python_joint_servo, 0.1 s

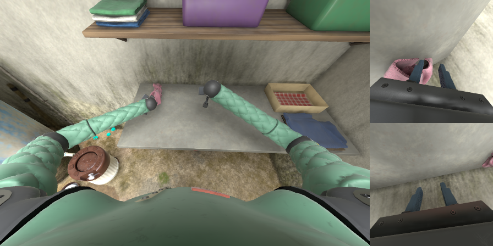R joints 37 37 -51 119 15 -85 57, 769 -137 1012, 71 -1 -71, 0 100 0, 45. L joints 41 44 -67 100 -2 -70 35, 857 286 863, 78 28 -56, 19 75 64, 38. Torso joints 823. Base. Head 0 55. Camera 136 1 1570, 57 0 -82, 0 -100 0
right.servo_j([0.649, 0.648, -0.895, 2.083, 0.264, -1.479, 1.002])
right.gripper.move(0.045)
left.servo_j([0.718, 0.764, -1.170, 1.740, -0.043, -1.218, 0.617])
left.gripper.move(0.038)
torso.move(0.823)
base.move(0.000, 0.000, 0.000)
head.move(0.000, 0.960)

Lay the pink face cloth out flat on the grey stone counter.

left.servo_j([0.718, 0.766, -1.171, 1.740, -0.041, -1.212, 0.615])
head.move(0.003, 0.959)
